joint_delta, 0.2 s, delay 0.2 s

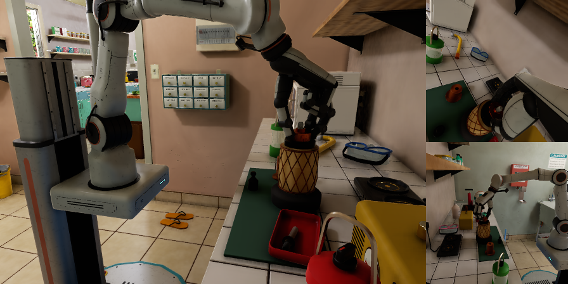R joints 19 9 92 15 66 -78, 646 -82 196, 0 0 -100, 88 47 0, 36, tips 12 39 175, 35 95 178, 9 98 178, -14 61 79, -31 59 72. Torso joints 446. Base. Camera 599 -743 342, -24 93 -27, 97 24 -1

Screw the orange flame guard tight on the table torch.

R442432590363312942485t519534489i496483495m499480493r500500500l501500500 B500500500
